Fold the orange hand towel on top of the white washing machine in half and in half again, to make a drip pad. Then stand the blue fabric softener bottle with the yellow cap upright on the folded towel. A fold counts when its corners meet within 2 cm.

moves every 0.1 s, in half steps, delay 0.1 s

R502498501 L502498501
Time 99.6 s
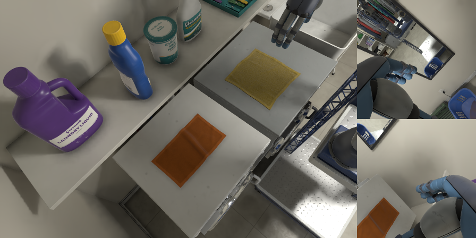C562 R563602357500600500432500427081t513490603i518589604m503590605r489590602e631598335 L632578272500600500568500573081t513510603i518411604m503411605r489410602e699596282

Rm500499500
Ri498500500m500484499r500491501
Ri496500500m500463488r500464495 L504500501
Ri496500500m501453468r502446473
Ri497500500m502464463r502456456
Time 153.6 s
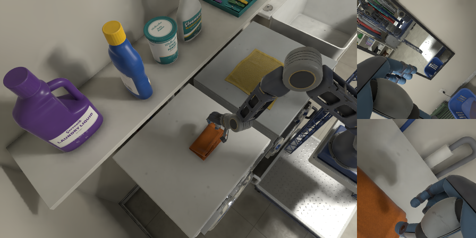C562 R517755371493600507427490567017t513518604i513560605m506536562r492534555e579640357 L631578272500600500568500573081t513510603i518411604m503411605r489410602e699596283

R475534518
R488534508
R497528500
R501516498
R505506497
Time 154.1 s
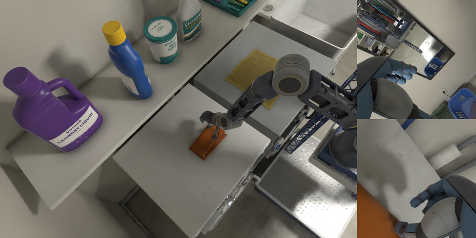C562 R512763374493600507426490567017t513519604i513560605m506536562r492534555e575648358 L631578272500600500568500573081t513510603i518411604m503411605r489410602e699596283

R511500493
R515500489
R517498486t499500500
R516498487
R510498490
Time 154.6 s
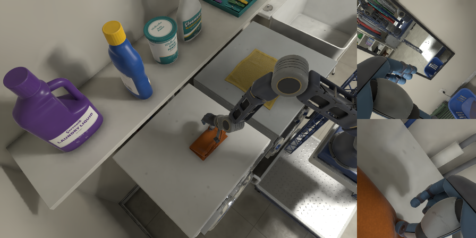C562 R515764372492599507427490567017t513519604i513560605m506536562r492534555e575647358 L631578272500600500568500573081t513510603i518411604m503411605r489410602e699596283

R505498497
hold
hold
R502498501
hold
hold
R502498501
Rt501500501
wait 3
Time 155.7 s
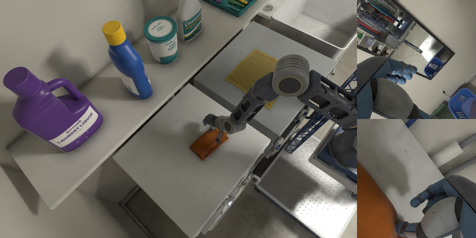C562 R515764371492599507427490567017t513519605i513560605m506536562r492534555e575647358 L631578272500600500568500573081t513510603i518411604m503411605r489410602e699596283

R506478499t500497500i500502500
R509458495e518464494
R521456484502502501500t500497499e519460490
R536466472503506503500t500499499e516464487
R546478463505506504500
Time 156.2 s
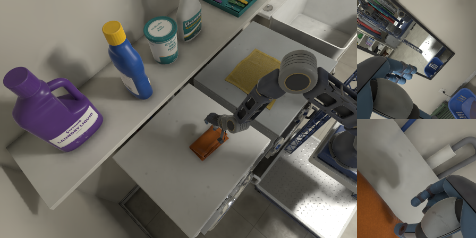C562 R520756367492599508428488568020t513516604i513562605m506536562r492534555e578639355 L631578272500600500568500573081t513510603i518411604m503411605r489410602e699596283

R553488458503506505500
R557494456503506505500
R557496456505506504500
R559496453505508504500e495496478
R556494458505508504500e494498479
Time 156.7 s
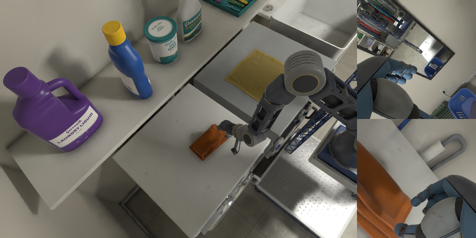C562 R534754355488598513433482572020t513516604i513562605m506536562r492534555e578636350 L631578272500600500568500573081t513510603i518411604m503411605r489410602e699596283

R534496474
R512498492
hold
hold
R487510510497500497500t500498500i500502500
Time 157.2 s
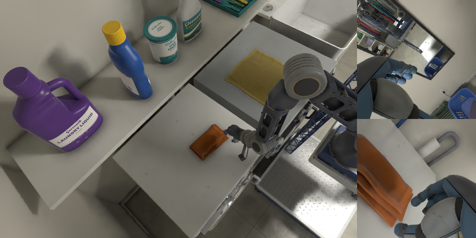C562 R538754352487598514434481573020t513516604i513562605m506536562r492534555e578636348 L631578272500600500568500573081t513510603i518411604m503411605r489410602e699596283

R472522521492498494500
R468528526491498492500
R470526524492498494500
R478528518494498495500
R484530513495500496500e490530518
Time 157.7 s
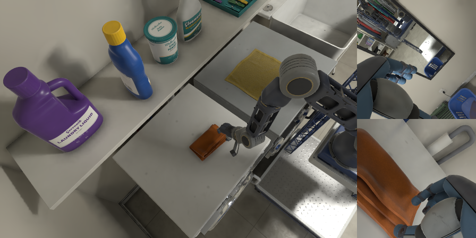C562 R531761357493599507432490573023t513515604i513564605m506536562r492534555e576641352 L631578272500600500568500573081t513510603i518411604m503411605r489410602e699596283

R491528508
R496524505
R502512501
R502502501
hold
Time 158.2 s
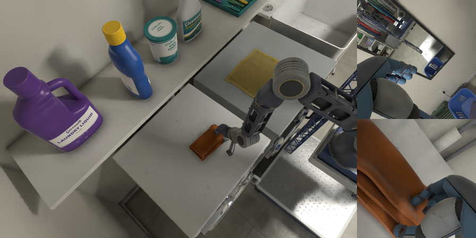C562 R529767358494600507432491573023t513515604i513563605m506536562r492534555e574646354 L631578272500600500568500573081t513510603i518411604m503411605r489410602e699596283

Ri500501500
R502498501498498499500
R502498501494498495500
R500498503489498491500
hold
R502498501497500497500
R503500500
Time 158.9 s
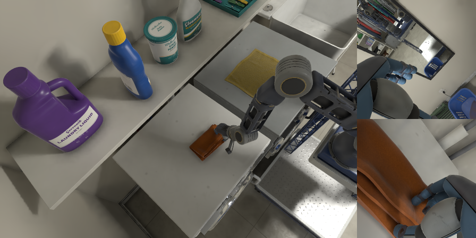C562 R529766358498600501431498573023t513515604i513564605m506536562r492534555e575644355 L631578272500600500568500573081t513510603i518411604m503411605r489410602e699596283

Rt500505500i500496500
hold
Ri500496500
Rt500504500i500496500
Ri500496500
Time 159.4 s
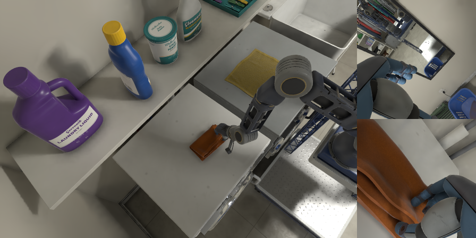C562 R529766358499600501431498573017t513519604i512561605m506536562r492534555e575644355 L631578272500600500568500573081t513510603i518411604m503411605r489410602e699596283

Rt500503500i500495500
Rt500504500i500495500
Ri500495500
Rt500504500i501494500
Rt500504500i501494500
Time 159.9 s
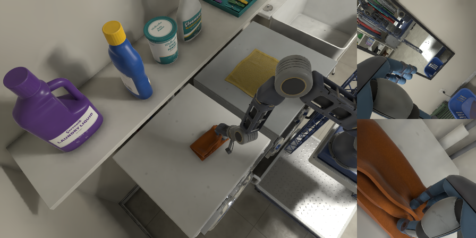C562 R529766358499600501431498573010t513524604i512556606m506536562r492534555e575644355 L631578272500600500568500573081t513510603i518411604m503411605r489410602e699596283

Ri501494500
Rt499504500i500494500
Rt499504500i500493500
Rt500504500i501492499
Rt500505500i501491499
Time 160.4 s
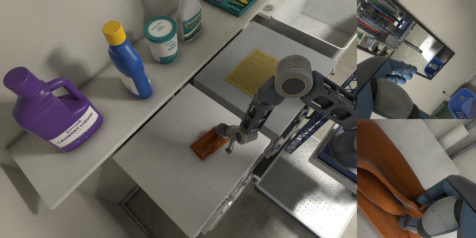C562 R529766358499600501431498573003t512528605i513550607m506536562r492534555e575644355 L631578272500600500568500573081t513510603i518411604m503411605r489410602e699596283

Rt500505500i501491498
Rt500506500i501496499
Rt500508499
Rt501513496i502485495r500500499
Rt503522490i505474489m500500498r500500498
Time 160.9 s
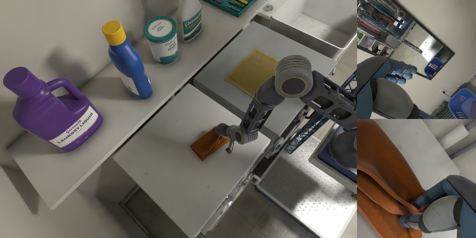C562 R529766358499600501431498573000t512531605i513548607m506536562r492534555e575644355 L632578272500600500568500573081t513510603i518411604m503411605r489410602e699596283

Rt504529484i507466482m500500497
Rt504530485r500500498
Rt504530485m500500497r500500498
Rm500500497r500500498
Rr500500498
Rm500500497r500500498
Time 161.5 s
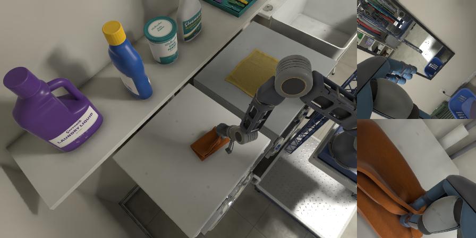C562 R529766358499600501431498573000t513531605i514545606m506537556r492534551e575644355 L631578272500600500568500573081t513510603i518411604m503411605r489410602e699596283

Rr500500498
Rm500500498r500500498
Rm500501498r500500498
Rr500501498
R503496500505502504500
R504490498514504511500
R504486495520506517500r499501499
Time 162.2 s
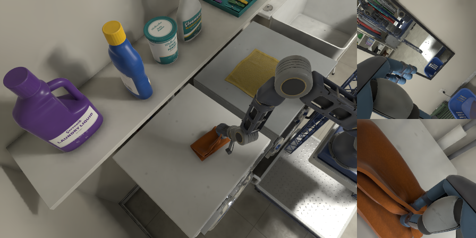C562 R529766358495600506433492573000t513531605i514545606m506538553r492535548e574645353 L631578272500600500568500573081t513510603i518411604m503411605r489410602e699596283

R504484493523508519500m500500499
R505486491522508521500
R506490489520506519500r500501500e479524475
R507494485522506518500e476532472
R507496482523508519500
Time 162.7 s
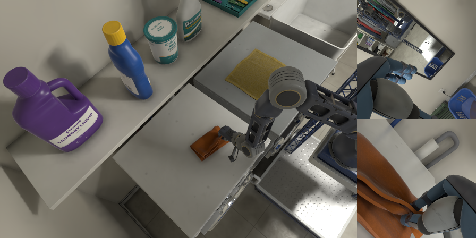C562 R530763356479594527441466573000t512532605i514545606m506538552r491536547e569650346 L631578272500600500568500573081t513510603i518411604m503411605r489410602e699596283

R506496487519506515500
hold
R503498500
hold
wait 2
R504500495
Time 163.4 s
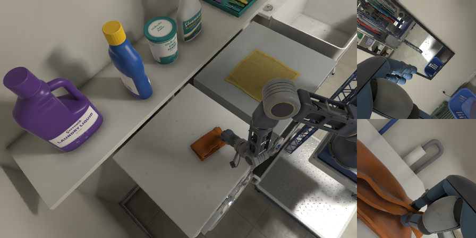C562 R530762354474590535446456572000t512532605i514545606m506538552r491536547e566654342 L631578272500600500568500573081t513510603i518411604m503411605r489410602e699596283

R508500491t504528486i506470483
R506500492t503519491i504479490m500500502r500499502
Rt501502498i500499498m500499505r500498505
Rt501489500i499513499m500497507r500499506
Rt501487500i499515499m500499507r500498506
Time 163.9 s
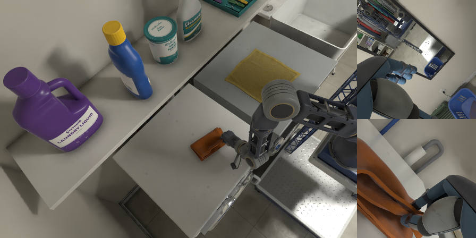C562 R531763353474590535446456572001t512529604i513548606m506536557r491535551e566654341 L631578272500600500568500573081t513510603i518411604m503411605r489410602e699596283

Rt501487500i499515499r500499504
Rt500494500i500507500m499501503
Ri500501500
R504496498t500501500
R510486490
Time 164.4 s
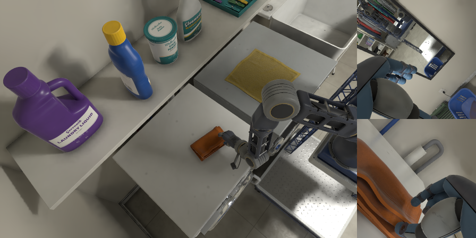C562 R531763353474590535446456572018t513518604i513561605m505536562r491534555e566654341 L631578272500600500568500573081t513510603i518411604m503411605r489410602e699596283

R520474483
R528466479495500496500
R529464480488500493500e525450508
R531466487479500485500e538438526
R531470497474502481500e546436533
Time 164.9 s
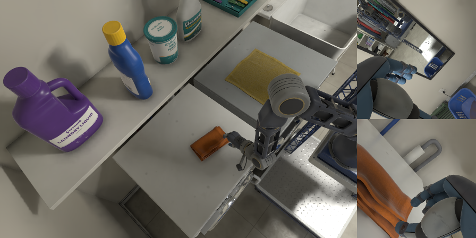C562 R538755348480594527443466575017t513519604i513560605m505536562r491534555e571643342 L631578272500600500568500573081t513510603i518411604m503411605r489410602e699596283

R520480501483500486500
R507492501494500495500
R503498500
hold
R505498504
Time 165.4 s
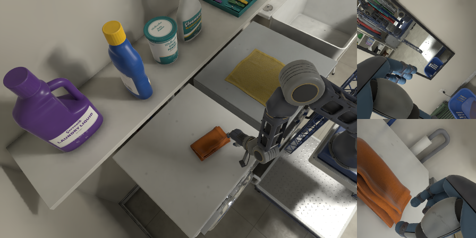C562 R540753347485597519442476578017t513519604i513560605m505536562r491534555e575637344 L631578272500600500568500573081t513510603i518411604m503411605r489410602e699596283

R516498521
R528498539
R534498546
R537498546e516496537
R536498548
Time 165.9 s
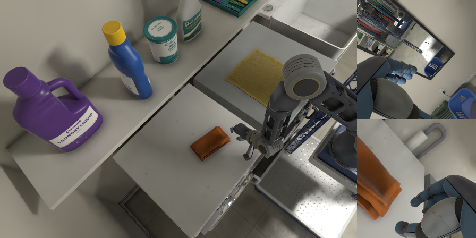C562 R547753356485597519442476578017t513519604i513560605m505536562r491534555e578636350 L631578272500600500568500573081t513510603i518411604m503411605r489410602e699596283

R533500545
R522500526
R510498510
hold
hold
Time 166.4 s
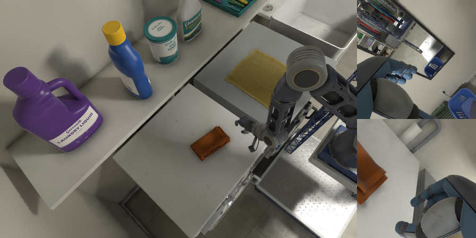C562 R552753362485597519442476578017t513519604i513560605m505536562r491534555e581636355 L631578272500600500568500573081t513510603i518411604m503411605r489410602e700596283

R481506495492500494500
R462512489483500486500
R453512487477500484500
R455514486477502484500e504496501
R455516486477502484500e497504500
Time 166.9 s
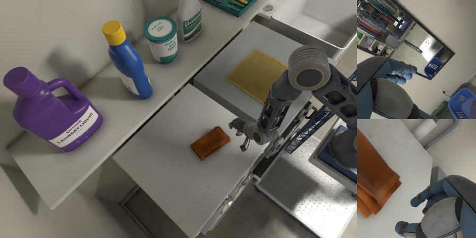C562 R543756359497600505441494580017t513519604i513560605m505536562r491534555e582634354 L632578272500600500568500573081t513510603i518411604m503411605r489410602e699596283

R456518487479500485500e491510498
R464522491483500489500e486518499
R475530495491500492500e483526502
R487530500495500496500
R494524501
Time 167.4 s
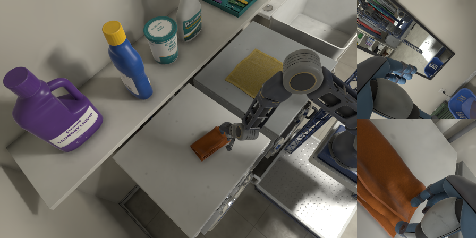C562 R534763357506599492441510580017t513519604i513560605m505536562r491534555e578640354 L631578272500600500568500573081t513510603i518411604m503411605r489410602e699596283

R500512500
hold
hold
Rt500504500i500496500
R502500501
Rt500504500
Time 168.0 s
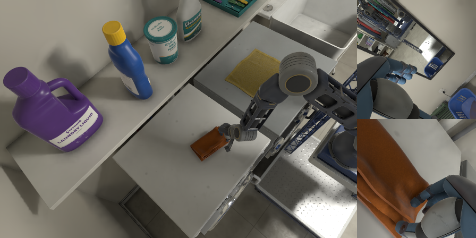C562 R534765357506599492441510580013t513521604i513558605m505536562r491534555e577641354 L631578272500600500568500573081t513510603i518411604m503411605r489410602e699596283

Rt500504500i500496500
hold
Rt500503500i500496500
Rt499503500i500496500
Rt499504500i500496500
